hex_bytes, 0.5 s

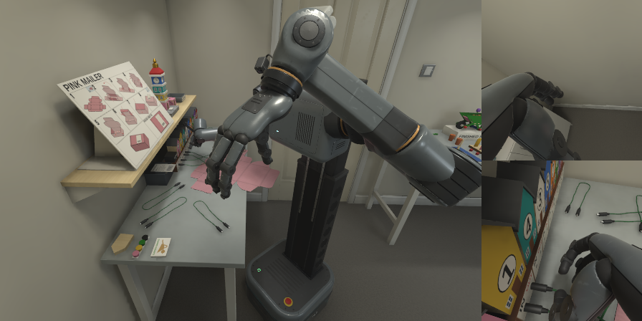R -309 680 1305, -48 87 -7, 23 20 95, 11, tips 17 27 107, 26 66 109, 6 44 75, -13 40 67. L 3 220 343, 0 100 0, 79 0 61, 96, tips 17 13 122, 29 -106 123, 6 -107 125, -18 -107 121. Base. Camera 743, 0 51 86, 100 0 0

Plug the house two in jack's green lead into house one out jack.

7D98239467FF85CA23F6280783C8008017BE7FE8007FF8088037FF814800800800800800800000800800800800800800800800800800800800800800800
